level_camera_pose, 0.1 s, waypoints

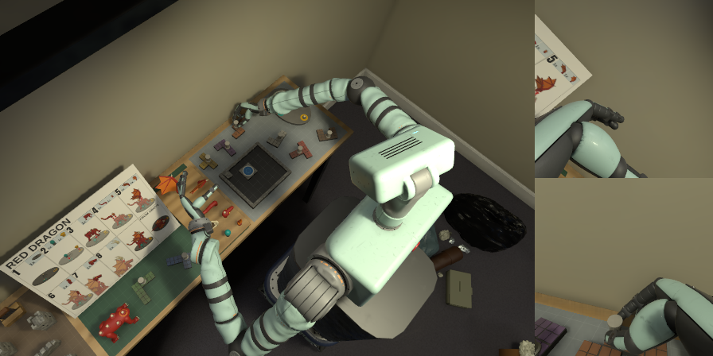R -40 1230 774, -52 72 -47, -67 0 74, 6, tips 13 26 105, 13 53 106, 5 36 62. L -132 999 429, 37 -12 92, 92 -2 -38, 81, tips 13 10 103, 18 -89 104, 3 -89 105. Base. Camera 1265, 6 91 40, 100 -6 0
R490807444448572453433500574006t500500500i500500500m500500500 L467750357537488592592498462081t500500500i500500500m500500500 B500500500

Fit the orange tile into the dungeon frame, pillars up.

R490808443448572454433499574001t500504500i500496500m500500501 B501500500
